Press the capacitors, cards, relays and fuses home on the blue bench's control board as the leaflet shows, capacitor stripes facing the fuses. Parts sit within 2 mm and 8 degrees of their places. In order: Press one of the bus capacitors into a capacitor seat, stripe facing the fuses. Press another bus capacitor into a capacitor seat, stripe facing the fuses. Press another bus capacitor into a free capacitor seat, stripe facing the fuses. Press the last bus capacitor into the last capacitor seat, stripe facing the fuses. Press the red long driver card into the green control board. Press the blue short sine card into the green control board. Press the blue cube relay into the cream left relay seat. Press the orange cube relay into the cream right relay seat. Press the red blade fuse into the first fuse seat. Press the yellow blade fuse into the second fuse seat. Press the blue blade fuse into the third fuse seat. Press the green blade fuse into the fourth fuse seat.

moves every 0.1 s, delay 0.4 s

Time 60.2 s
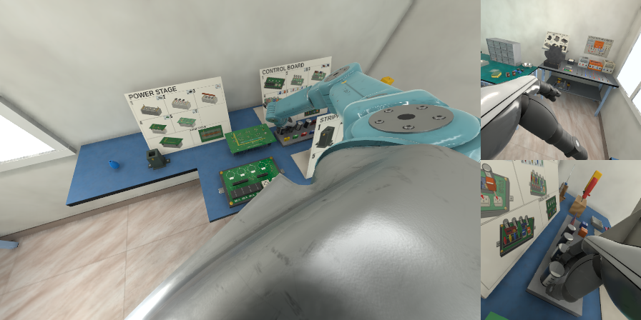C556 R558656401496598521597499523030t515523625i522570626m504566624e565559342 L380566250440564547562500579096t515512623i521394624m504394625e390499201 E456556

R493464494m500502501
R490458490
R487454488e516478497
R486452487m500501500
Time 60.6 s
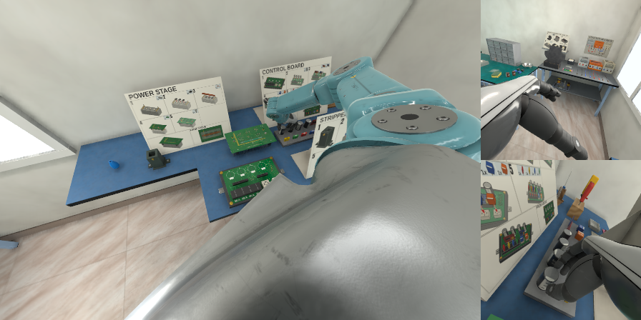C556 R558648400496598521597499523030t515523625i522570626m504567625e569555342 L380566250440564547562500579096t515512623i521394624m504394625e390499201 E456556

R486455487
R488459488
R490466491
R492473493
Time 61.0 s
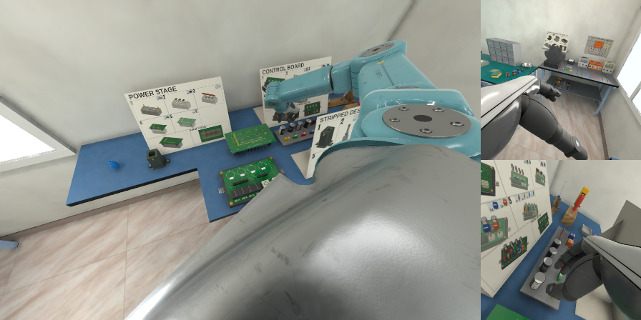C556 R553630396495598521597499524030t515524625i522569626m504569625e577547340 L380566250440564547562500579096t515512623i521394624m504394625e390499201 E456556

R495483495
R498493498
R499499500500501500500
hold
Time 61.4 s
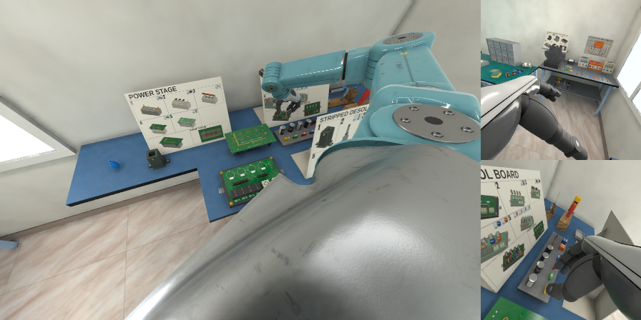C556 R548613391495598521597499523030t515524625i522569626m504569625e582541338 L380566250440564547562500579096t515512623i521394624m504394625e390499201 E456556

hold
B499498501
B496493504
B491486508
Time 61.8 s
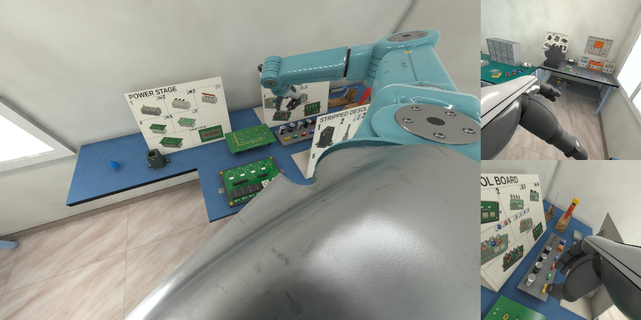C556 R547610390496598521597499523030t515524625i522569626m504569625e582540338 L380566250440564547562500579096t515512623i521394624m504394625e390499201 E456556

B486478512
B482470516
B479464520
B476458523
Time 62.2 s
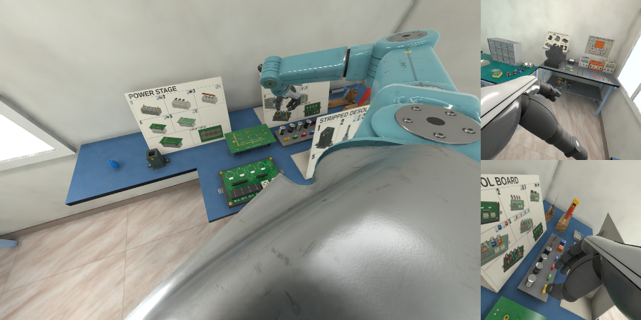C556 R547610390496598521597499523030t515524625i522569626m504569625e582540338 L381566250440564547562500579096t515512623i521394624m504394625e390499201 E456556

B473453526
B470449528
B468446530
R501500500 B467444531
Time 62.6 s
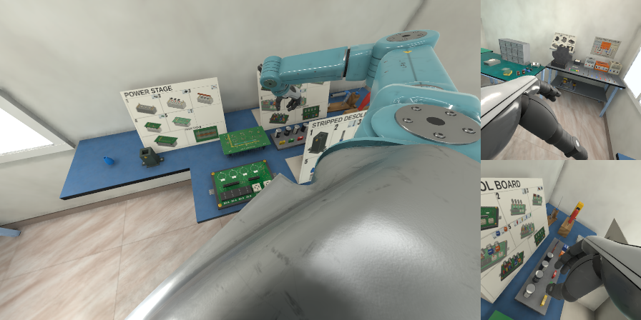C556 R547610390496598521597499523030t515524625i522569626m504569625e581541337 L380566250440564548562500579096t515512623i521394624m504394625e388499201 E456556

B467442532
B466441532
B466442532
B467444531
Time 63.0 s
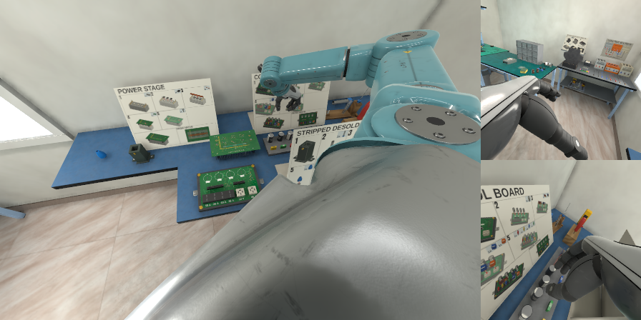C556 R547610390496598521597499523030t515524625i522569626m504569625e580541337 L380566250440564548562500579096t515512623i521394624m504394625e386499202 E456556

B469446530
B471449528
B474454526
B476460523
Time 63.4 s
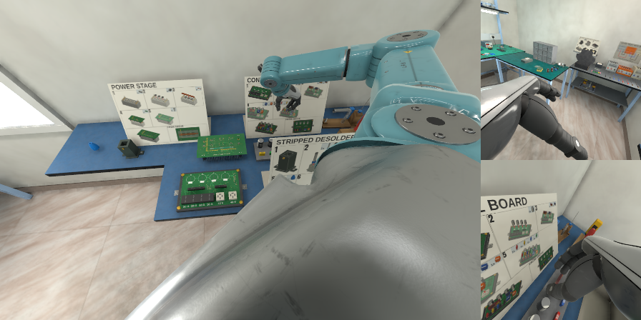C556 R547610390496598521597499523030t515524625i522569626m504569625e580540336 L380566250440564548562500579096t515512623i521394624m504394625e386499201 E456556

B479465519
B483472516
B487479512
B492486508
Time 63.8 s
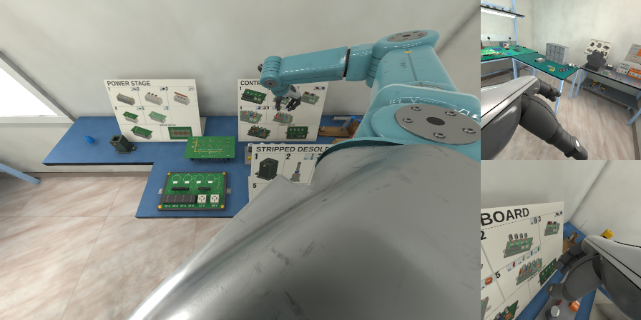C556 R547610390496598521597500523030t515524625i522569626m504569625e580540337 L380565250440564548562500579096t515512623i521394624m504394625e387499201 E456556

B496493504
hold
hold
hold
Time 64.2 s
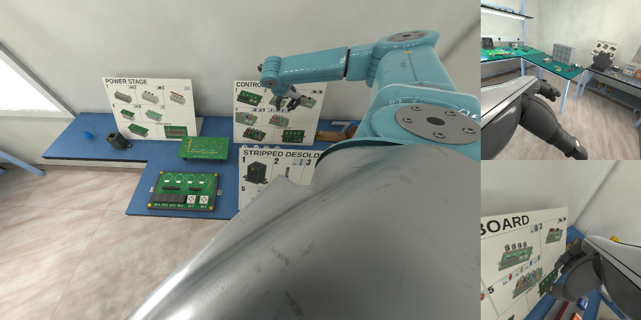C556 R547610390496598521597500523030t515524625i522569626m504569625e581540337 L380565250440564547562500579096t515512623i521394624m504394625e389499201 E456556

hold
R499500499500493500500
R498500498499486500500t500496500i499504500m500504500
R496503495498479499500
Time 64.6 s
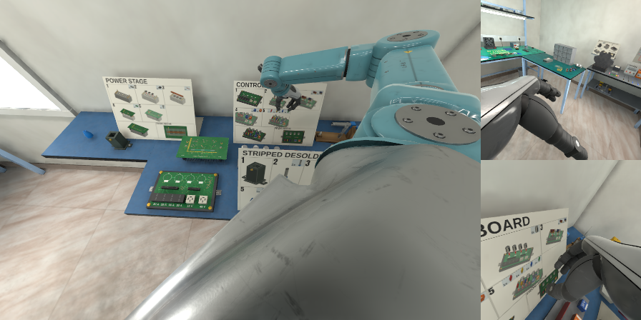C556 R547610390496598521597499523030t515524625i522569626m504569625e583540338 L380566250440564547562500579096t515512623i521394624m504394625e390499201 E456556

R493508493498474498500
R491511493498471498500i500501500
R490513493497470498500
R490514493497470498500
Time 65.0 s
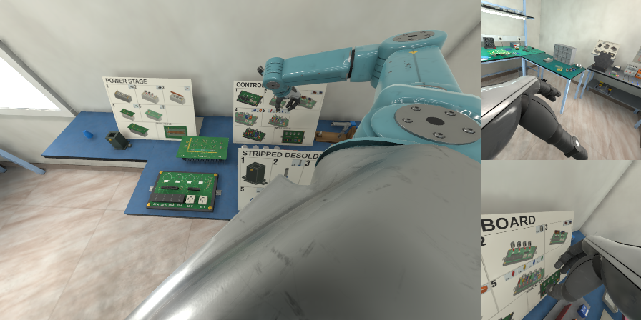C556 R546610390493598519593499536034t515522625i521571626m504571625e584540337 L380566250440564547562500579096t515512623i521394624m504394625e390499201 E456556

R491515495498471498500
R492515497498471498500
R492516497498470498500
R493517497498470498500
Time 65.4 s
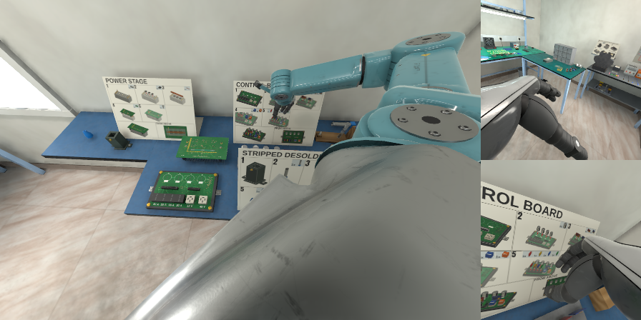C556 R542615386490599512569499572038t515520625i521573626m504573626e590540333 L380566250440564547562500579096t515512623i521394624m504394625e390499201 E456556

R493518496499470498500
R492519494499470498500
R492519491500471497500
R492520485500471497500
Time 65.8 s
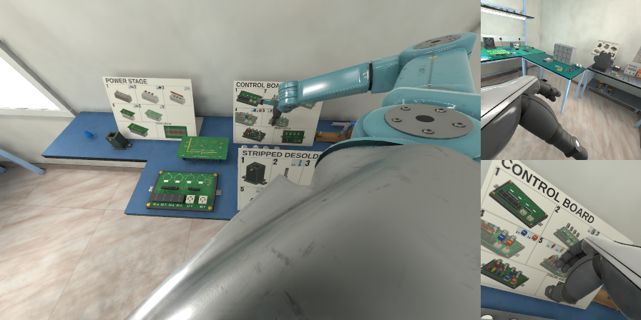C556 R539622384490599504531500595038t515520625i521573626m504573626e593540330 L380566250440564547562500579096t515512623i521394624m504394625e390499201 E456556

R492522479500471497500
R492523474501472497500
R493522471502474497500
R495518477501479498500
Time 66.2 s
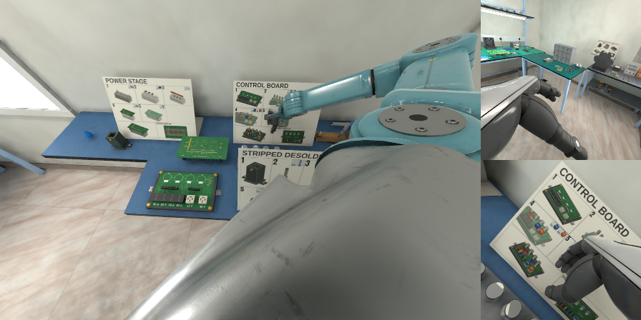C556 R535630381494600499487500599038t515520625i521573626m504573626e595540329 L380566250440564547562500579096t515512623i521394624m504394625e390499201 E456556

R498514487501485499500
R499508495500493500500
R500503498500498500500
R500500500
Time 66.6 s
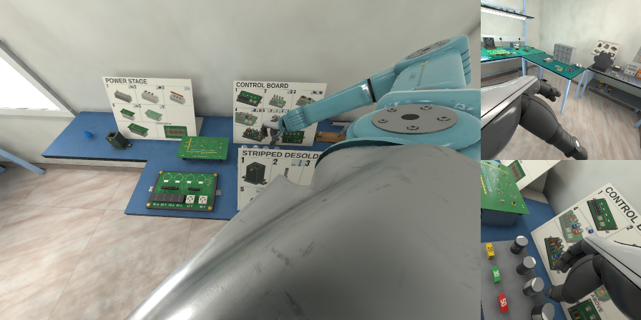C556 R532640370499600499449500586038t515520625i521573626m504573626e594541329 L380566250440564547562500579096t515512623i521394624m504394625e390499201 E456556

hold
R500501501
R499508501
R498516501
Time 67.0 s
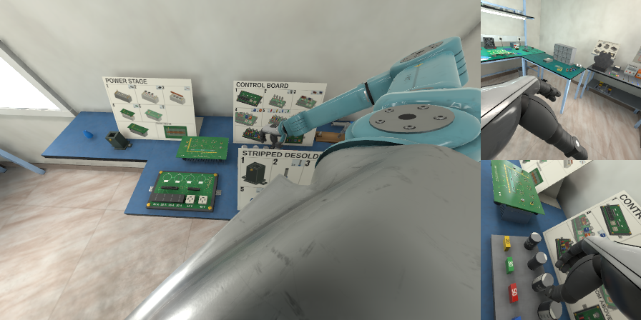C556 R532643368500600500441500580038t515520625i521573626m504573626e594542329 L380566250440564547562500579096t515512623i521394624m504394625e390499201 E456556

R499518501
R500516501
R500514500e490505507
R499513500e491505506
R499507501
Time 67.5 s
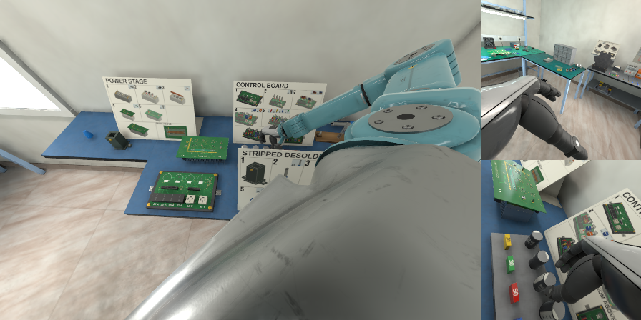C556 R532646368500600500441500581038t515520625i521573626m504573626e592544331 L380566250440564547562500579096t515512623i521394624m504394625e390499201 E456556

hold
hold
hold
Rt500504500i500496500m500497500
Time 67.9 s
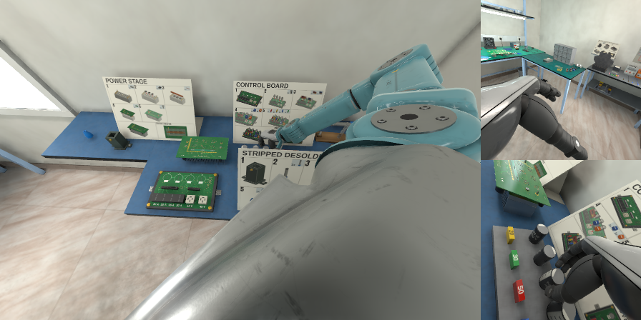C556 R531652368500600500441500581038t515520625i521573626m504573626e588547334 L380566250440564547562500579096t515512623i521394624m504394625e390499201 E456556

Rt500506500i500494500m500495500
Rt500506500i500494500m500495500
Rt500505500i500494500m500495500
Rt500505500m500495500
Rt501512497i500492498m500497499
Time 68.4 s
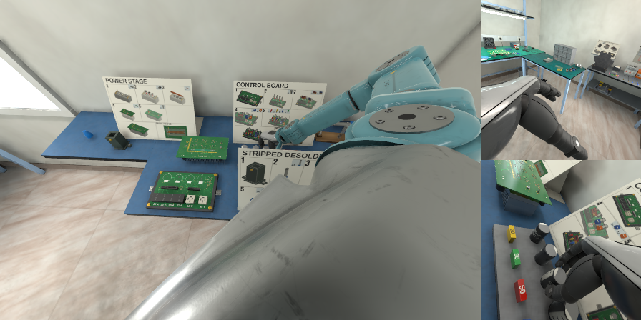C556 R531653368500600500441500581034t515522625i521571626m504572626e588547334 L380566250440564547562500579096t515512623i521394624m504394625e390499201 E456556

Rt502522492i499485494m500494497
Rt502524491i499484494m500494497
R500499500t502522493i499483495m500493498
R500493500m500493498
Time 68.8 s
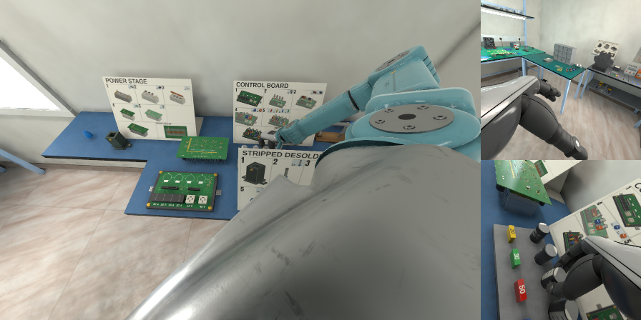C556 R531653368500600500441500581025t515526625i521567626m504566626e588547334 L380566250440564547562500579096t515512623i521394624m504394625e390499201 E456556

R500486500t503522493
R500479500t503521494i500484495m500494498
R500476500t503519494i500486495m500495498
R500477500t503517495i499487496
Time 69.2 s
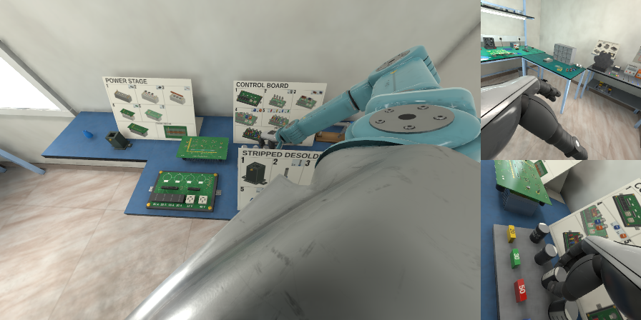C556 R531653368500600500441500581022t515528624i521566625m504565625e588547334 L380566250440564547562500579096t515512623i521394624m504394625e390499201 E456556

R500480500t502516496i499488497m501496499
R500488500t502515496
hold
Rt502514496i499489496
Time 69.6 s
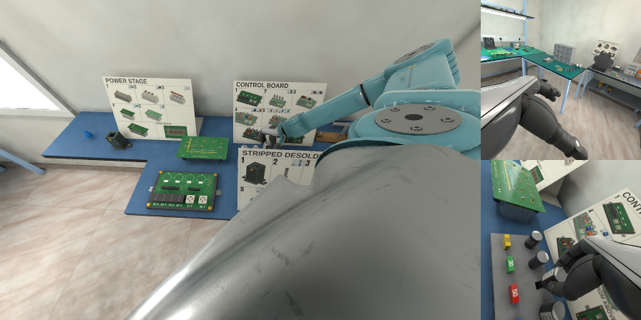C556 R531644368500600500441500581022t515528624i522566626m504565625e592543331 L380566250440564547562500579096t515512623i521394624m504394625e390499201 E456556

Rt502513497i499490497m500497499
R498500500t502512497
R491496504500497500500t502513497
R481492508500495500500
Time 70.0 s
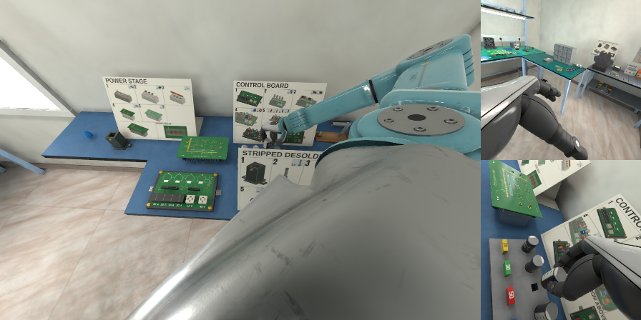C556 R532639368500600500441500581023t515528624i522566626m504565625e595541328 L380566250440564547562500579096t515512623i521394624m504394625e390499201 E456556

R469488512499495500500
R460485514499495500500
R454483513500494501500
R452482509500494501500e473502518
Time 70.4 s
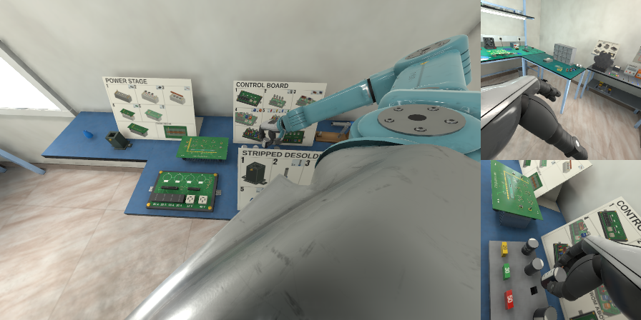C556 R529638369500600500439500579023t515527624i522566626m504565625e594541329 L380566250440564547562500579096t515512623i521394624m504394625e390499201 E456556

R450483503500494500500e469499519
R449485497500493500500
R450488489500492501500
R452490483500492501500
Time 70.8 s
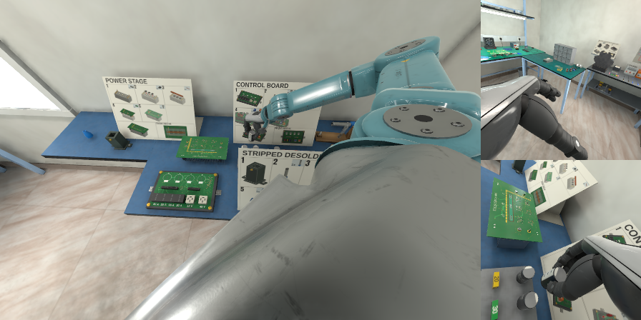C556 R511632375499600499432500574023t515527624i522566626m504565625e587543335 L380566250440564547562500579096t515512623i521394624m504394625e390499201 E456556

R453492477500492501500
R454494473500491501500
R456497471500491500500e465501509
R457499470500491500500e465503507
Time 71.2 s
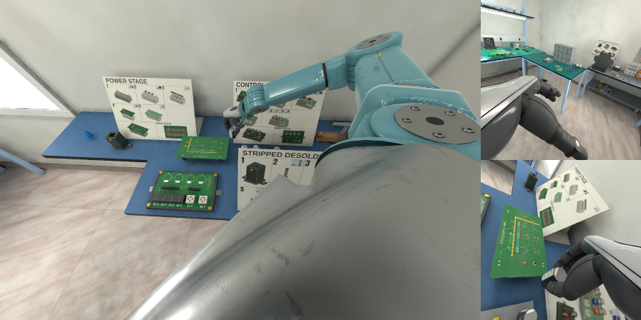C556 R490626372499600499425500566023t515527624i522566626m504565625e573544342 L380566250440564547562500579096t515512623i521394624m504394625e390499201 E456556

R456500470501490501500e463505505
R457504469500490501500
R456506470500491500500t503513497
R456510472501491500500
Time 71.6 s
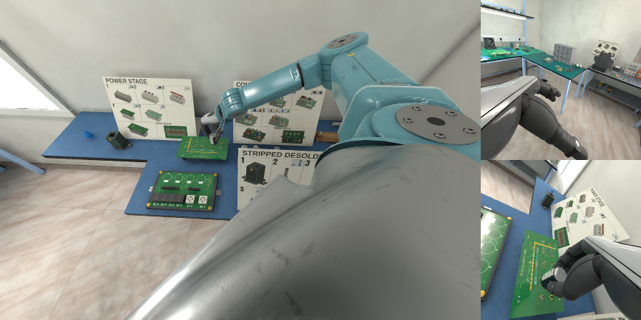C556 R470624361499600499417500555023t515527624i522566626m504565625e559545347 L380566250440564547562500579096t515512623i521394624m504394625e390499201 E456556

R456514475501490500500
R456518478500490500500e454511490
R455521481500491501500e452511486
R456524484501491500500
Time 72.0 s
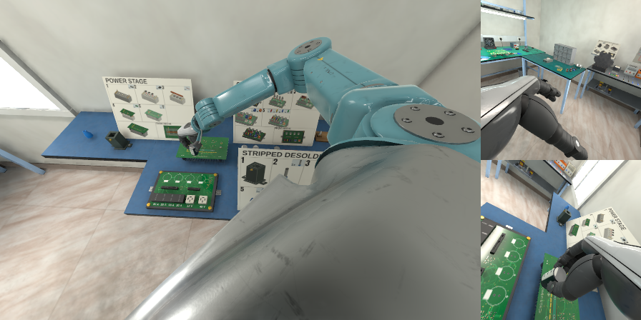C556 R451626348499600499410500543023t515527624i522566626m504565625e542548348 L380566250440564547562500579096t515512623i521394624m504394625e390499201 E456556

R460526487501491500500
R466527491501492500500
R477525495501494501500
R488521498501496501500
